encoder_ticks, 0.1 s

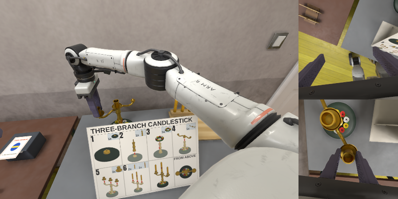R joints 95 8 -97 39 -82 90 -25, 625 -127 205, 0 0 -100, -83 56 0, 39. L joints 126 32 -105 86 -60 97 -128, 470 170 384, 0 0 -100, 0 -100 0, 128. Torso joints 372. Base. Head -38 37. Camera 139 -53 595, 63 -49 -60, -61 -79 0
3130,2136,944,2492,1115,3076,1762,39,3486,2417,852,3028,1362,3157,587,128,372,0,0,2048,1617,2468

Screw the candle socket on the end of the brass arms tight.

3127,2136,953,2491,1105,3078,1459,39,3486,2417,852,3028,1362,3157,586,128,372,0,0,2048,1619,2468
